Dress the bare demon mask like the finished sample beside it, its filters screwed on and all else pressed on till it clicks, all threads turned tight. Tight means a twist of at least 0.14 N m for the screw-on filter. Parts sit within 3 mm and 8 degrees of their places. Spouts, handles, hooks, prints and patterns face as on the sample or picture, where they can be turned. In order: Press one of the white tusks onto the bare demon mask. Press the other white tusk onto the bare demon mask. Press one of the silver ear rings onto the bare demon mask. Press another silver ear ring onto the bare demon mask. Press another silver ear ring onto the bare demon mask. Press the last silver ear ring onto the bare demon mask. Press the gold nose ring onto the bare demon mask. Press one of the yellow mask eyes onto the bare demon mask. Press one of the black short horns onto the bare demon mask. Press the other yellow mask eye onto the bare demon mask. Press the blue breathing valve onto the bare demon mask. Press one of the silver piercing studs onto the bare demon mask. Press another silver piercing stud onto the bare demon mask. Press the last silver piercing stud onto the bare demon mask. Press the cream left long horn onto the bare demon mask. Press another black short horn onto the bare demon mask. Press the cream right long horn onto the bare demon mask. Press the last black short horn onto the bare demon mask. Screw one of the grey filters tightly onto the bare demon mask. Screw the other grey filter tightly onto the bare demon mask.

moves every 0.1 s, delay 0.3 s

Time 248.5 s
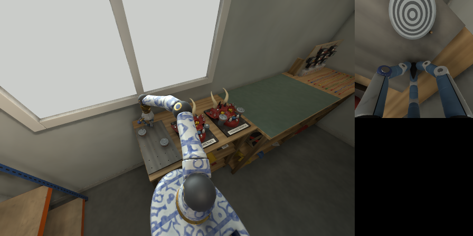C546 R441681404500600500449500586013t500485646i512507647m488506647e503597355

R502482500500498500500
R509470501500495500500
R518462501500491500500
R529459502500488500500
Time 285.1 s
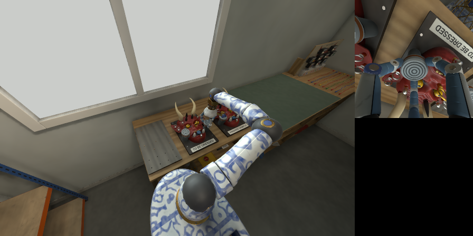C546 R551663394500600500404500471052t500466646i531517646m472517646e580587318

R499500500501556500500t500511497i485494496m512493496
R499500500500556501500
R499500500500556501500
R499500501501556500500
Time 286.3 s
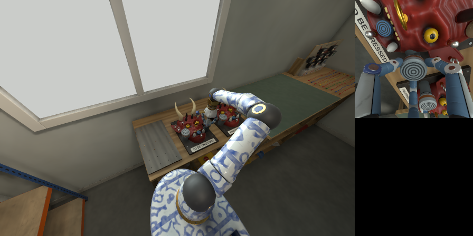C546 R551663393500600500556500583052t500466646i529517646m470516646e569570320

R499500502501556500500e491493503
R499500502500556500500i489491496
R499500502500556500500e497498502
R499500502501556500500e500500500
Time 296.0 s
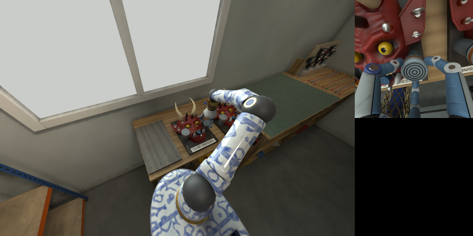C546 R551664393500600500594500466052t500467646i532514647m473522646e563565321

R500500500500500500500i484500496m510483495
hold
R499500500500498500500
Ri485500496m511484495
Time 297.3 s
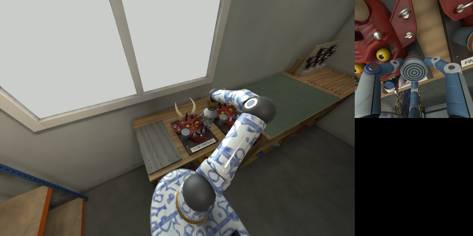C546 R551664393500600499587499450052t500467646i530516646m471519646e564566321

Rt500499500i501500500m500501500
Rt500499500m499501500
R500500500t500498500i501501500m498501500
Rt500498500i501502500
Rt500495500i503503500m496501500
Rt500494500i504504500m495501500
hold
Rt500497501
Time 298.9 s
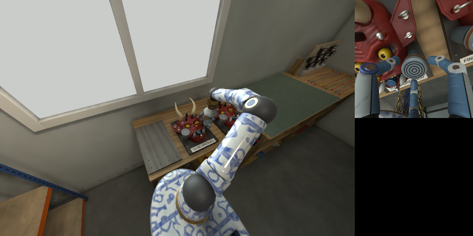C546 R551660393500600500586499449068t500458647i536520647m464521646e563564320

R498447495t500489500i509506500m490505500
R496456487i508505500
R493468479
R491482472e488477473
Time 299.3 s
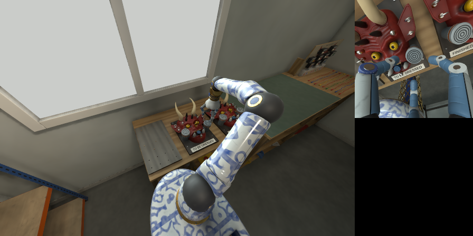C546 R551642393501600500586500449075t500454647i539522647m461522647e561558316

R490493469
R492499474
R495501482
R497501491
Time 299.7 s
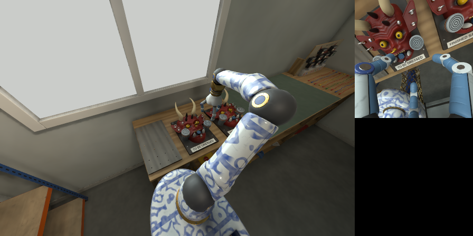C546 R548630383501600500586500449089t500447647i545526647m454526646e556549306

R499500497
hold
hold
hold
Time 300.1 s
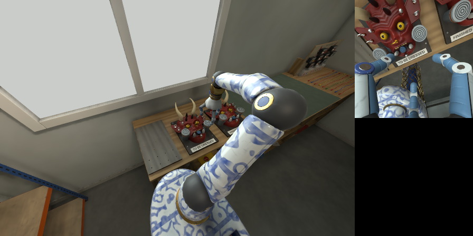C546 R546630377501600500586499449089t500447647i545526647m454526646e553544299

hold
hold
hold
hold
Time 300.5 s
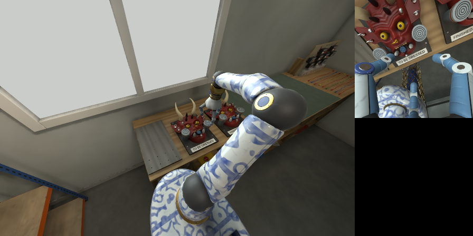C546 R546630377500600500586499449089t500447647i545526647m454526646e553544299

hold
hold
hold
hold
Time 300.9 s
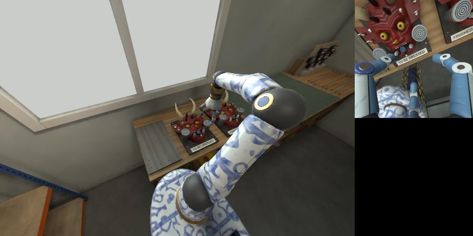C546 R546630377500600499586499449089t500447647i545526647m454526646e553544299

done
